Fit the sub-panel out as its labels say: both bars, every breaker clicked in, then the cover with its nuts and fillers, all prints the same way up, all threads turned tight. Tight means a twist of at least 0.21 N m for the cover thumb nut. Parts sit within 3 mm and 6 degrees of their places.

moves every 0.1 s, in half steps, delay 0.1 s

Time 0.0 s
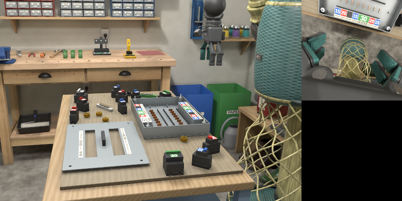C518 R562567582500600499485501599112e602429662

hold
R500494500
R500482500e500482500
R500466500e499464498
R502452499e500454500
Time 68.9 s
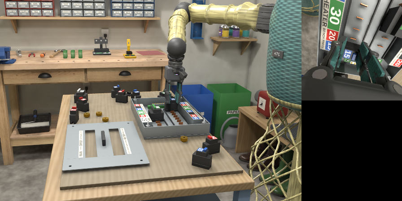C518 R524612600496600500402496481033e546524714

R500506500503498503500
R500506500501498504500
hold
hold
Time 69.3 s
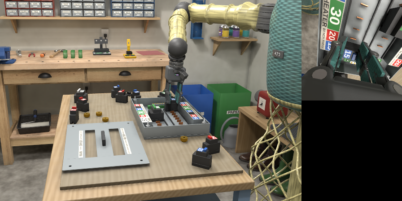C518 R524612600494600502402494481033e546523713

R498504501
hold
hold
R500504500
R501502497
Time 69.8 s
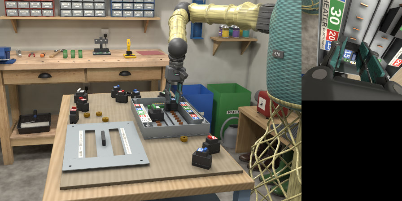C518 R524612600494600501402495481033e546523714

R499498496
R498498494
R500502494
hold
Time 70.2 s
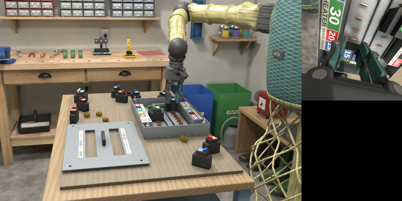C518 R524612600494600502402494481033e545523713

R500504494
hold
R497504492
R495504491
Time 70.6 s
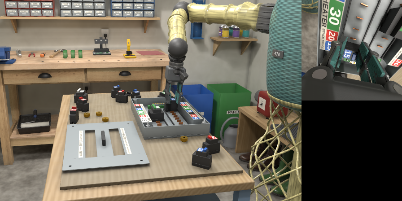C518 R524612600494600504402495481033e544523712

hold
hold
R497502497
R497504499
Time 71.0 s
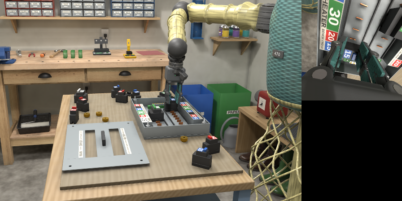C518 R524612599495600504402495481033e543523711

hold
R499504498497502503500
hold
R497504497
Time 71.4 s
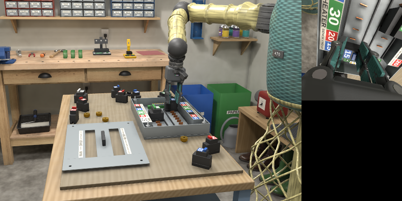C518 R524612600494600503402495481033e544523712

R492504496
R490504495
hold
R489502498
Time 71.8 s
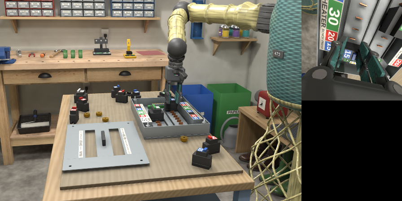C518 R524612600495600503402495482033e544523712

R491502499
R494504500498502505500
R499504503
R501504502
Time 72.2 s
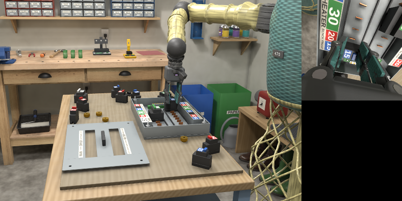C518 R524612600495600502402496482033e544523712

R503504503499502504500
hold
R503506501
hold
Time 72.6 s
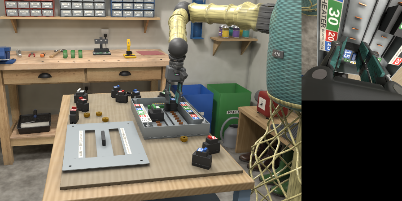C518 R524612600493600501402494484033e546523713

R502506499
R501506502
R501504504500502500500
hold
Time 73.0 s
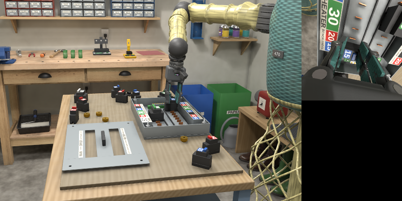C518 R524612600493600502402493484033e545523713

R502506506
R502506506
R503506508
R504506507
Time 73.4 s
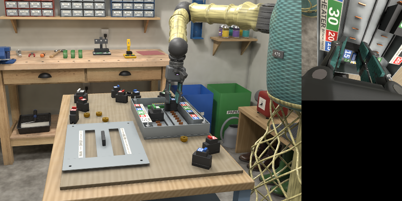C518 R524612600493600500401493485033e547523714

R506506506
R506506506
R508506506
R510506503
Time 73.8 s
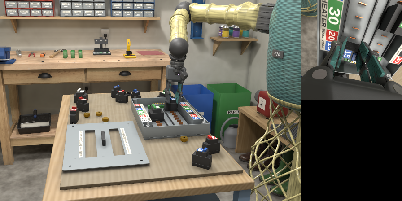C518 R524612601492600500402492484033e547523715

R507506502
R504506501504500494500
R502506499502498495500
R499506498503496497500
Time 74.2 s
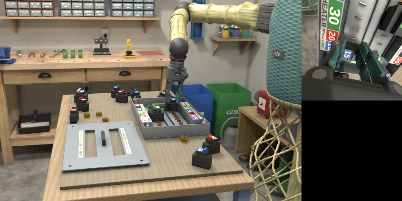C518 R524612601492600501402492484033e546523714

R497506499502496499500
R503504501
hold
R504506501
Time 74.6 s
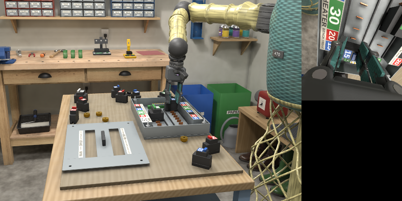C518 R524612600493600501402494482033e546523714

hold
R502506499502502499500
hold
R499504498
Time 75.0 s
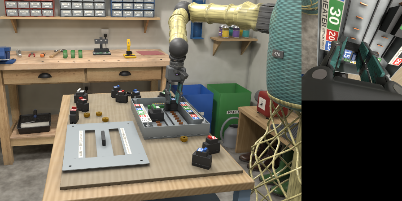C518 R524612600493600502402493482033e545523713

hold
hold
R502506499498502501500
hold
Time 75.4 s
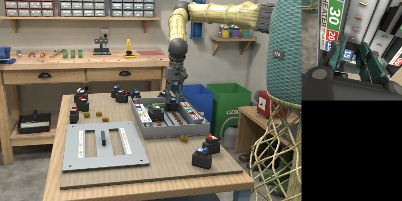C518 R524612600494600502402494482033e545522713

R502504499498500501500
R500504500500498500500
hold
R502506499
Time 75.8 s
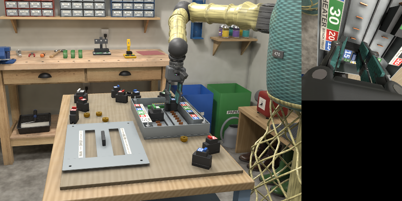C518 R524612600494600502402494482033e545522713

hold
R502504499
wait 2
R502506499
hold
R502504499500496500500
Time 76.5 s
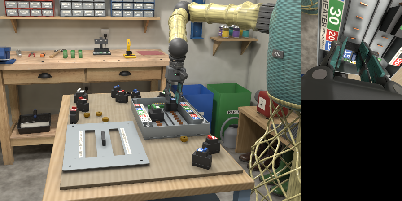C518 R524612600493600502402494482033e545522713

R502504499500492500500
hold
R500506500500502500500
R500506500500508500500
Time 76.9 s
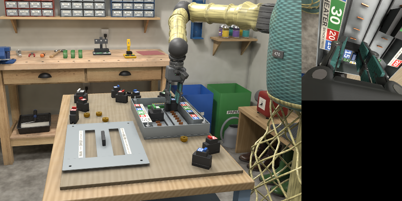C518 R524612600493600502402494479033e545522713

R500504500
R500504500498500501500
R499504498498494501500
R502504499501494502500
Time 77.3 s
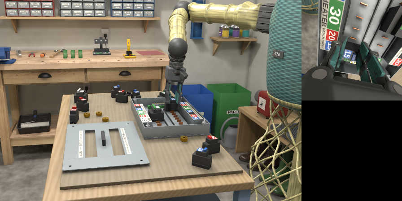C518 R524612600494600502402494482033e545522713

R500504500501500502500
R498506501500506500500
R500506500500506500500
hold
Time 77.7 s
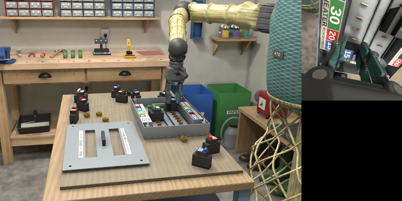C518 R524612600494600502402494481033e545522713

R502504499
hold
hold
R500504500498498501500
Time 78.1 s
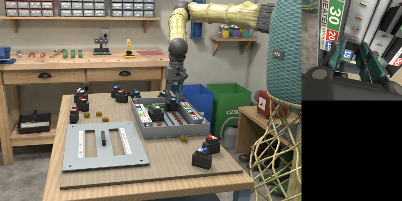C518 R524612600493600502402494482033e545522713

R500502500
R500502500500498500500
hold
R500506500
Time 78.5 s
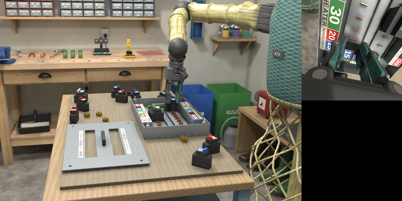C518 R524612600494600501402494481033e545522713

R500510500
R500512500
R500516500
hold
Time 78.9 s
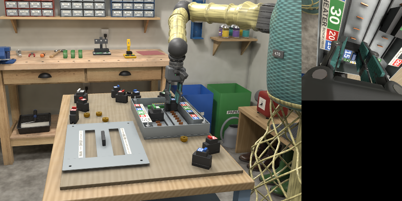C518 R524612600494600502402495480033e545522713

R500516500
hold
hold
R500512500
R500508500
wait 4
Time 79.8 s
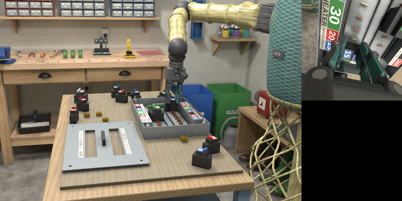C518 R524612600494600502402494480033e545522713

R500506500
hold
R497506499
R498504501
hold
R501506502
R503506501
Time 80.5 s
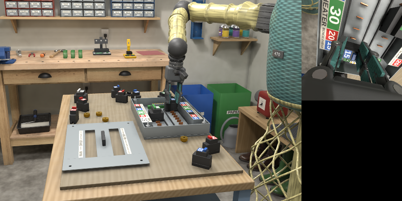C518 R524612600494600502402494480033e545522713

R503504501
R504506499
hold
R503506497
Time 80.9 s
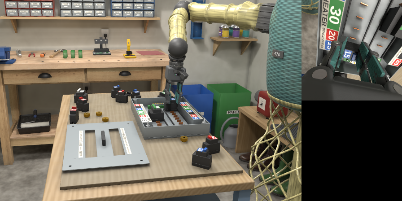C518 R524612600493600502402494480033e545522713

R503504497
R502504495
R501504496
R499504498
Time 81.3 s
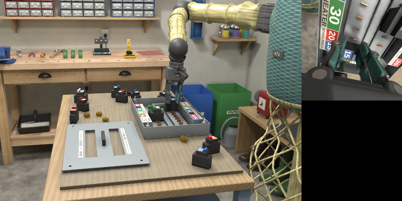C518 R524612600493600503402494480033e544521712

R497504499
hold
R496504499
R496504501
